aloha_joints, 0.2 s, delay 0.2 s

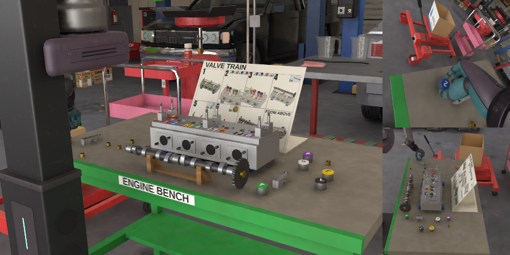R joints -67 82 -7 95 13 -32 10, 312 413 26, 0 0 -100, 71 70 0, 16, tips 15 25 125, 15 68 125, 6 44 74, -10 41 66, -21 39 60. Torso joints 917. Base. Camera -714 -904 499, 78 57 -27, 58 -81 -3
[-1.172, 1.429, -0.123, 1.656, 0.230, -0.552, 0.182, 0.17, 0.015, 0.025, 0.125, 0.015, 0.068, 0.125, 0.006, 0.044, 0.074, -0.010, 0.041, 0.066, -0.021, 0.039, 0.060, 0.917, 0.000, 0.000, 0.000]

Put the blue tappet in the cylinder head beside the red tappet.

[-1.171, 1.389, -0.124, 1.692, 0.226, -0.549, 0.180, 0.00, 0.016, 0.036, 0.122, 0.017, 0.056, 0.122, 0.006, 0.044, 0.069, -0.010, 0.040, 0.061, -0.020, 0.039, 0.054, 0.917, 0.000, 0.000, 0.000]
